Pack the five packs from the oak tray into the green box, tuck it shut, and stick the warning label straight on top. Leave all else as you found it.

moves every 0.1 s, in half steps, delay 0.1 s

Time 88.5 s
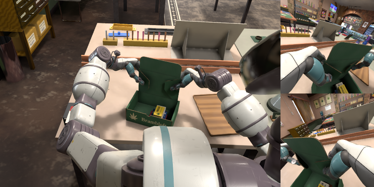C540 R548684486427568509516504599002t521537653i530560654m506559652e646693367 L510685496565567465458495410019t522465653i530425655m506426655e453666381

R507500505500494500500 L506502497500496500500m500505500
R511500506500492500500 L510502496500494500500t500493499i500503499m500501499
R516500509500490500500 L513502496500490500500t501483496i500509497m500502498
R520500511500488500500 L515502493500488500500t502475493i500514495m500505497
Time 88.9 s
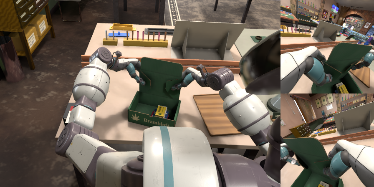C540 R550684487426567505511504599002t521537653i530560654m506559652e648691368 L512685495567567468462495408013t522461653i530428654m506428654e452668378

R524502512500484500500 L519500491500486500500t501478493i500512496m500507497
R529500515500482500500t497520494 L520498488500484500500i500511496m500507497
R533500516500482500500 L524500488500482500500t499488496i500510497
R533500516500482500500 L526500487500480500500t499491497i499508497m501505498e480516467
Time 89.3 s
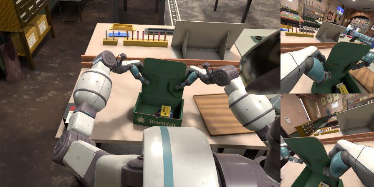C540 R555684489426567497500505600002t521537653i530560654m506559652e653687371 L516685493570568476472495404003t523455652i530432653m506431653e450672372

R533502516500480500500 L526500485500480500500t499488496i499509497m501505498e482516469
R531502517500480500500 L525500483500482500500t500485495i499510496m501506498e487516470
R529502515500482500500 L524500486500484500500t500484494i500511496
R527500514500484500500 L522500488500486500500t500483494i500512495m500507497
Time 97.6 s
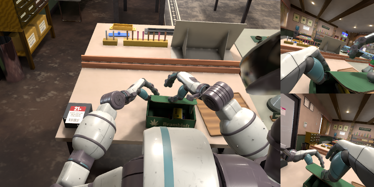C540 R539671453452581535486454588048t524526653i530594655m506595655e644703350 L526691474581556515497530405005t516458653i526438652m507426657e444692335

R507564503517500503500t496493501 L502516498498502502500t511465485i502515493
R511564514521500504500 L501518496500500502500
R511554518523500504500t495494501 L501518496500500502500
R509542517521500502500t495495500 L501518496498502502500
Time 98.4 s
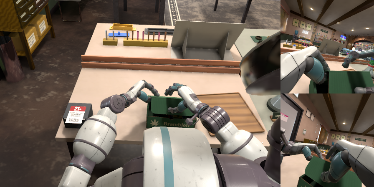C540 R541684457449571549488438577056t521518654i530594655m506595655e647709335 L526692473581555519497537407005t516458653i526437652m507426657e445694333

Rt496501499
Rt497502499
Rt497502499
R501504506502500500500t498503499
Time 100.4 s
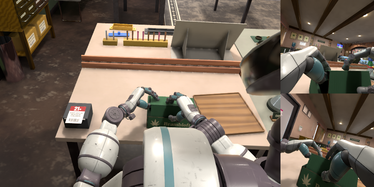C540 R543694452457572555493437577052t521522653i530594655m506596655e639715321 L526697470582548531497557418006t519458653i529437653m507425657e455703324

Rm500498499
hold
Rm500499500
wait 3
R498500500m500498500 Lt511479493i500505497
hold
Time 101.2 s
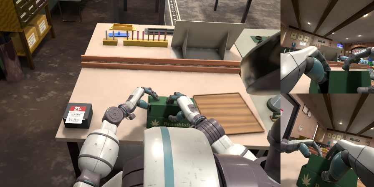C540 R543694452457572555493437577052t521522653i530594655m506595655e639715322 L526697470582548531497557418007t519458653i529437653m507425657e455703324

hold
R500502502
hold
L502516502t507488497i500503499m500510496
L502514502t501498500i500501500m500502500
L502508502494500501500t500501500i500499500m500499500
R500502502500500498500 L500500502498500500500
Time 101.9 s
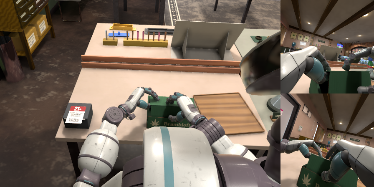C540 R542694452457572555493437577051t521522653i530594655m506593655e639715322 L526697470582548531497557418009t518460654i529436653m507424657e455702324

Rm500501500 L500494502500500500500t501501500i500499500m500499500
R500502502 L500492502i500499500m500498500
R500504500498500500500 L496494501500500500500t501503499i500496500m500495500
R500504500 L484494501t503506499i500488501m499494499
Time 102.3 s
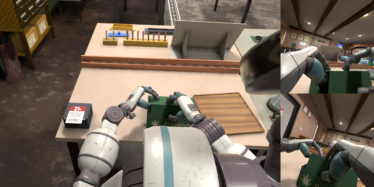C540 R543694453458572555493437577052t521522653i530594655m506595654e640715322 L526696470582548531497557418014t517463654i529435652m507422657e454702324

R500504500498500498500 L470494501t504505499i500487502
L454492502t505503499i500489501m499499498
L441488502t504499499i500494501
R502506502m500498500 L427480503t503497499
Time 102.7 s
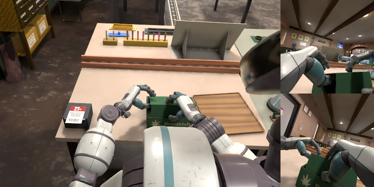C540 R543694453458573554492438578052t521522653i530594655m506596655e640714323 L517694470582548531498557418030t522471653i529421654m506419655e452701323

R502508500498500498500 L419474492503498504500t502495500
R501512496496500499500m499497500 L412478473506492509500t500496500
R499518492493502497500 L407484455509486515500t498497501e449478432
R498522488493502497500 L405488446509482517500e449478418
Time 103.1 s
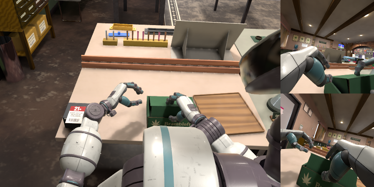C540 R543696452459575553492440579052t521522653i530594655m505594655e640714323 L500690466577551537498560420026t523465653i529420654m506419654e444697316

R498524488491502497500 L405488444511482518500e458478414
R498526490489500498500m500498499 L407490443511482518500
R499522494489500498500 L409488443511482518500
R499522496492500499500m501498499 L409490443511482518500
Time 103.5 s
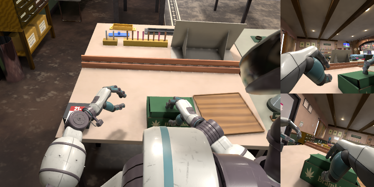C540 R542700450461578548491445583051t521522653i530594655m505594654e640714322 L480687455565557551500566425025t521464653i529420654m506419654e436693298

R499520496494500499500 L406490441511482518500
R499518496494500499500m501499500 L406490441511482518500
R500516498494500499500 L407490443511482518500
R500514500494502499500 L409490443511482518500e512496427
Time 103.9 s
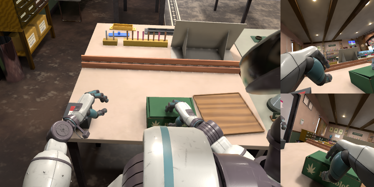C540 R542704449461580545491448585051t521522653i530594655m506594654e640714322 L461685444550560563501572431025t521464653i529420654m506419654e437691282

R500510500 L407492445509480519500e516498432
Rm499500500 L407492443509480519500e525504437
L411490445511482518500e535510447
L420492451511484516500
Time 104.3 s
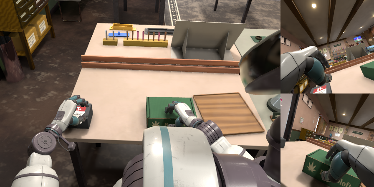C540 R542705449461581544491449586051t521522653i530594655m506594654e639715321 L442683433533560573500577436025t521464653i529420654m506419654e441692269

L434494461508488513500
R500502500 L455498475506490509500
R500502500m500501500 L473500486
L489502494500498502500
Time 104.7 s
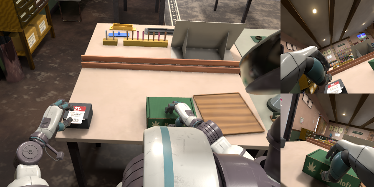C540 R542705449461581544491450586051t521522653i530594655m505594654e639715321 L431682428524559577499580440025t521464653i529420654m506419654e447694265

hold
Rm501500501
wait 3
L500500500
R500500498
Rm499500499
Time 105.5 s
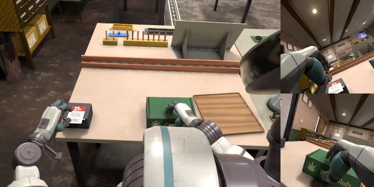C540 R542705449461581544491449586052t521522653i530594655m506595655e639715321 L431682427523559577498580440025t521464653i529420654m506419654e446694265

hold
hold
R500490502495498497500t501502500i500497500m500497500 L500512500
R498480500490498492500t501506500i500493500m500493500 L500528502
R496462503485498482500t500509500i500490500m500490500 L499554504502498500500
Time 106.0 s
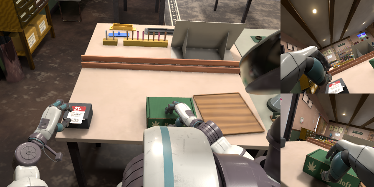C540 R542704448462582542490451587049t521523653i530593655m506593654e640714324 L431683427523559577498580440025t521464653i529420654m506419654e448695265

R496454501479500475500t500511500i500493500m500489500 L497574507504498499500
R499442506479498471500t500504500i500494500m500496500e486470604 L497588509504500501500e566546527
R506446511477494472500t500503500i500496500m500496500e505454619 L498590511504500501500e558540530
R531454535482488477500t500499500i500499500m501500500e534444614 L500572522e539530538
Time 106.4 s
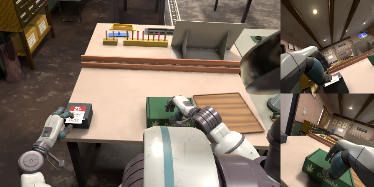C540 R543695448476592530482465592030t521532653i530583655m506583654e638708343 L430698429523557579498581442025t521464653i529420654m506419654e461704270

R553466560487482484500t500505499i500497499m500498500 L502550536e522522545
R570478577492478489500t500501500i500499500 L502526546500500500500e500510545
R575482580494476491500t500501500i500499500m499500500 L500512547e489504539
R570484575497478492500t501507499i500495499m500498499 L499500539e485500533
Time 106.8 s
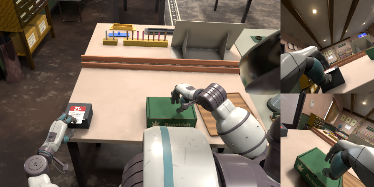C540 R553689459484597520467475591026t521535653i530581655m506581654e649697359 L430707436523556580499582443025t521464653i529420654m506419654e463707279

R558486565497480494500t500500501i501500500m501500500 L499500529
R541490546497486496500t500502500i500498500m501499500 L501498516
R525494526498492498500t499497501i500503501m500501501
R512498512 L500502500
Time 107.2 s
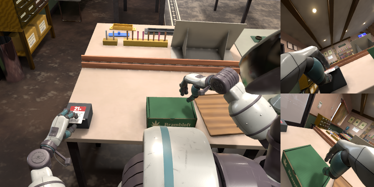C540 R563687471486598516455479587022t522537653i530579654m506580654e656690366 L430707441523556580498582443025t521464653i529420654m506419654e462707283

R505496505500498500500
R502500502
hold
hold
